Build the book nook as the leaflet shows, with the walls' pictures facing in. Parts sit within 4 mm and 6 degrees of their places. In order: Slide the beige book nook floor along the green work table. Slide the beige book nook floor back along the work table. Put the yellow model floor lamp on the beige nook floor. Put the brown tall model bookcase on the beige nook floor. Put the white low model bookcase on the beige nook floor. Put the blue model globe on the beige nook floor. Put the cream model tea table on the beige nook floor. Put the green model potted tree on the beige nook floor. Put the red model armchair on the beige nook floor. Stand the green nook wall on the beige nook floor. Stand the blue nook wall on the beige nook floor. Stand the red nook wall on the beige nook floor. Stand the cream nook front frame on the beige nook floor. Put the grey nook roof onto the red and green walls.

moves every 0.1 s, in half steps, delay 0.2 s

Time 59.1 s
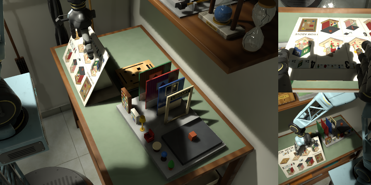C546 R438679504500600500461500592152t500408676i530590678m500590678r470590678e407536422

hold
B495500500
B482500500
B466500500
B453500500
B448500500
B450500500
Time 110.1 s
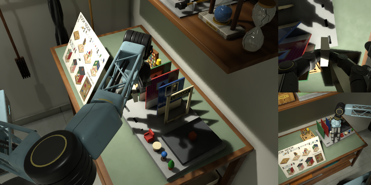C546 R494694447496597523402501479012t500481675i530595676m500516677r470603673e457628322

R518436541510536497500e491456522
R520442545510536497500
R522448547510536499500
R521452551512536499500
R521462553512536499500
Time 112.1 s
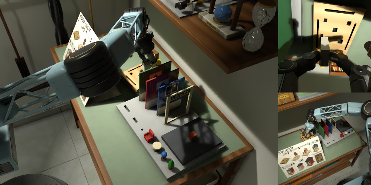C546 R510709508518596520438495578012t500481675i530595676m500516677r470603673e468614383

R508528502500502502500e507520510
R502510500500500500500e502506502
R500500500
hold
hold
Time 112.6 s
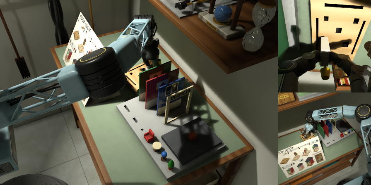C546 R514719510514598517441494581012t500481675i530595676m500516677r470603673e472623391

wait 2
R500502498498500500500
R502506496
R502508496498500502500
R500510496
R500512500
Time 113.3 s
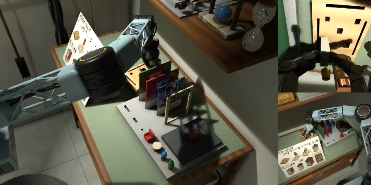C546 R514719509514598516441495580012t500481675i530595676m500516677r470603673e472623391

R500514500
R500514500
R500514500
R500512500
R500512500
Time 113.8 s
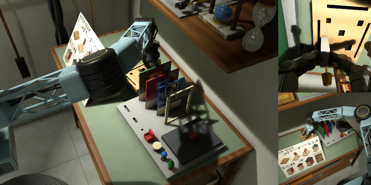C546 R514723509513598516441495581012t500481675i530595676m500516677r470603673e473625391

hold
R498502500
hold
hold
R500500500t500507497m500489496r500503498
Rt500499500m500499500r500501500
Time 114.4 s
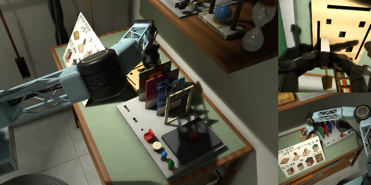C546 R514725509513598516441495581012t500481675i530595676m500516677r470603673e473625392

R500498500m500501500
hold
Rt500499500
Ri500502499m500501500
Rt500495500i500505498m500505500r500503498
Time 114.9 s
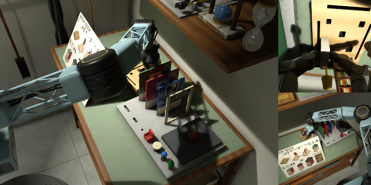C546 R514724509513598515441495581016t500479675i530595676m500518678r470603673e473625392

Rt500490500i500514492m500511500r500512492
Rt500490500i500517491r500513491
R500488500t500498500i500516490m500501500r500511492e500498498
R500466500t500498500i500515489m500501500r500507495e496488496
R494442498500500498500t500496500i500511491m500504500r500505496e490472494
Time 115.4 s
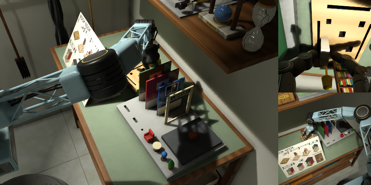C546 R514724509513598515441495581032t500471675i530607669m500527678r470613667e473625392

R480426497498496492500r500505495e481452489
R466416490499490484500r500506494e471432479
R455412478499484478500i500502499m500502500e460412462
R454410460499480474500r500503497e451406445
R465414440497480476500i500501499r500506495e447414431
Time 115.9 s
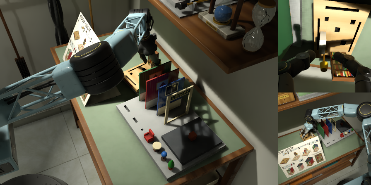C546 R510707508520597516437500578041t500467676i530623658m500531678r470619662e467611386

R482422425497480480500e450430419
R496430412495480486500r500507493e456448410
R507442404494480492500r500503497e463466406
R513456399492480500500r500502498e469484404
R519470393492480504500r500503498e475498403
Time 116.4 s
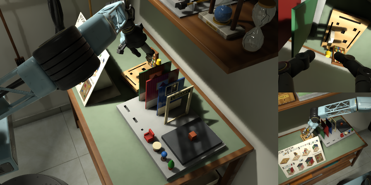C546 R504688492535592519426514566042t500466676i530624657m500532678r470623658e456595370

R520484389492480506500r500504496e479512403
R520496387492480508500r500502498e483522405
R518506387492480510500e485532407
R516516389493480512500e487538409
R514524389495482514500e486544413
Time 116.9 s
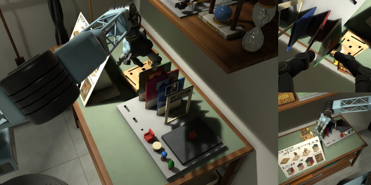C546 R508681465530594519415517550042t500466676i530624657m500532678r470625657e449595344

R514530391495480514500e488550417
R513538393495480514500e488554421
R515544395495480514500e490558427
R519550399497480512500e493562436
R523554403497480512500e495564442
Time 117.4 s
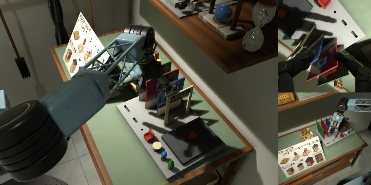C546 R511687436516597519406509532042t500466676i530624657m500532678r470625657e445607321

R525558405497480514500e498566452
R529562407499480514500e500566458
R530564411499480514500e502566464
R530564413499482512500e504564470
R530566419501482512500e505562476
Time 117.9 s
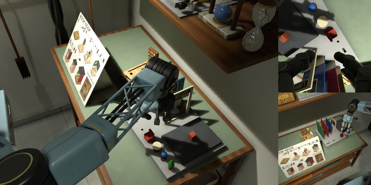C546 R516702411501598520401498514042t500466676i530624657m500532678r470625657e444624306

R525560431501486510500e505554482
R516554453500490506500e506542490
R509538474498494502500
R504518490
hold
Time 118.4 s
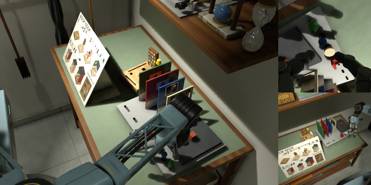C546 R523718392488597521401488499042t500466676i530624657m500532678r470625657e445640300

R498500502500500500500
hold
hold
hold
R500514500t500502500m500497500
R498530500t500501500m500498500
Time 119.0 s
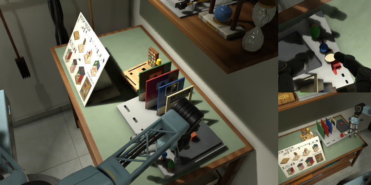C546 R523720390488597521401488498042t500466676i530624657m500532678r470625657e445641300

R498538500500502500500t500506499i500498502m500491498r500496503
R500536500t500502500i500501500m500498500r500500499
R500536500t500502500i500500501m500497500r500501500e504522498
R500536500500500502500t500507499i500495504m500490498r500497503e504524498
R500522502t500499500i500499500m500501500r500501499e504516500
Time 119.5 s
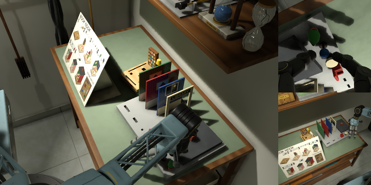C546 R523727390488597521401488498033t500469675i530624657m500526677r470622659e446643300

R500508502t500500501i500501499m500503501r500501499
Rt500498501
hold
hold
Rt500503500m500497500
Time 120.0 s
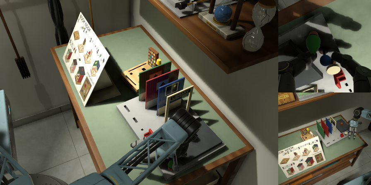C546 R523732390487597521401487498033t500470676i530625657m500527678r470624657e447647300

Rt500505500m500495500
Rt500505500
Rt500505500m500495500
Rt500505500m500495500
Rt500505500m500495500
Rt500505500m500495500
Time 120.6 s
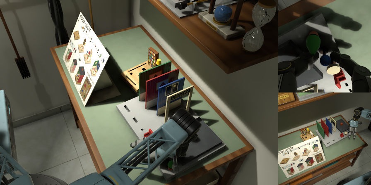C546 R523732390487597521401487498021t500476676i530624657m500521678r470624657e447647300

Rt500505500m500495500
Rt500505500m500495500
Rt500505500m500495500
Rt500505500m500495500
Rt500505500m500495500
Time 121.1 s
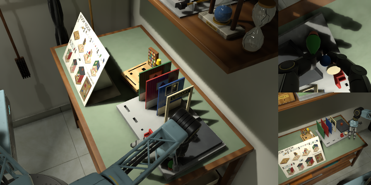C546 R523732390487597521401487498008t500483676i530624657m500514678r470624657e447647300

Rt500501500m500499500
Rt500502499i500497503m500495498r500497503
Ri500493506r500495504
Rt500504498m500493497r500493506
Rt500504499r500492506
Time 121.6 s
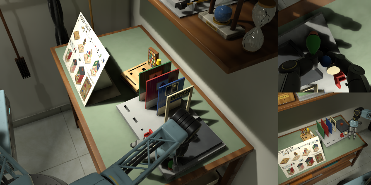C546 R523732390487597521401487498003t500485676i530623658m500512679r470623658e447647300

Ri500496503r500494505
Ri500495503r500494505
R500492500
R500482500i500495503m500494498r500496502
R500472500r500499500
